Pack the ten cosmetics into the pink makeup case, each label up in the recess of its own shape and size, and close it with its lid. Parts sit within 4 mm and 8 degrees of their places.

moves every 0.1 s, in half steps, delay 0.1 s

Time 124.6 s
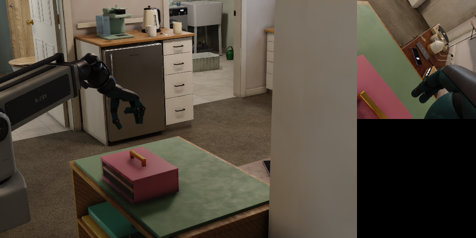C517 R457627643516597480580499560058t515511622i524584623m506585623r492531578l482532570e419581612

hold
hold
hold
hold
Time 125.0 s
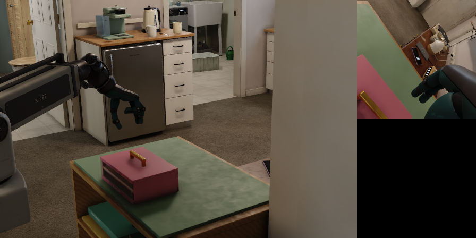C517 R457627643516597480580499560058t515511622i524584623m506585623r492531578l482532570e419581612

hold
hold
hold
hold
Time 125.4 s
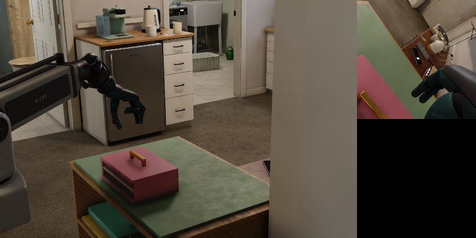C517 R457627643516597480580499560058t515511622i524584623m506585623r492531578l482532570e419581612

done
